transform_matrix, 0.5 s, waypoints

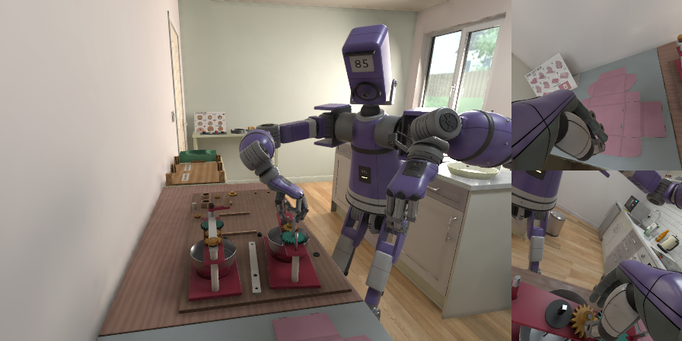R 494 10 168, -1 3 -100, -63 77 3, 28, tips 15 25 125, 24 68 126, 7 68 126, -10 41 66. L 521 331 274, 0 0 -100, -100 -8 0, 0, tips 14 -41 124, 24 -50 125, 6 -50 125, -10 -41 61. Base. Camera 1086 544 542, -62 -73 -28, -76 65 0
right matrix: -0.773 -0.634 -0.010 0.494 -0.634 0.773 0.030 0.010 -0.011 0.029 -1.000 0.168; gripper: 0.028; thumb: 0.015 0.025 0.125; index: 0.024 0.068 0.126; middle: 0.007 0.068 0.126; ring: -0.010 0.041 0.066
left matrix: 0.084 -0.996 -0.005 0.521 -0.996 -0.084 0.000 0.331 0.000 0.005 -1.000 0.274; gripper: 0.000; thumb: 0.014 -0.041 0.124; index: 0.024 -0.050 0.125; middle: 0.006 -0.050 0.125; ring: -0.010 -0.041 0.061
base: 0.000 0.000 0.000

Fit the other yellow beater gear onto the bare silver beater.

right matrix: -0.850 -0.527 -0.014 0.472 -0.527 0.850 0.022 -0.052 0.000 0.027 -1.000 0.212
left thumb: 0.015 -0.044 0.123; index: 0.023 -0.048 0.124; middle: 0.006 -0.048 0.124
